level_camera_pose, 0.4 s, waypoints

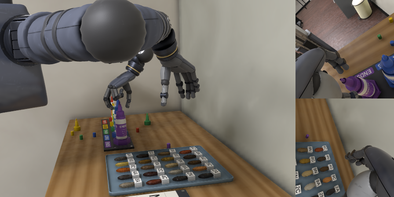R 69 158 856, 0 100 0, 57 0 82, 96, tips 15 -12 123, 21 106 124, 4 106 125, -13 107 122, -28 104 102. L -120 236 1171, 0 100 1, 97 -1 23, 46, tips 18 -16 125, 23 -78 125, 6 -77 125, -10 -40 59, -22 -40 54. Base. Camera 395, -1 18 98, 100 5 0
R517540464500600500557500582096t500500500i500500500m500500500r500500500l500500500 L470559543500600501597499523046t500500500i500500500m500500500r500500500l500500500 B500500500

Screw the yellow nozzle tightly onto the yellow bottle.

L457553549500600500567500574050t498502500i501499500m500498501r500500504l501501504
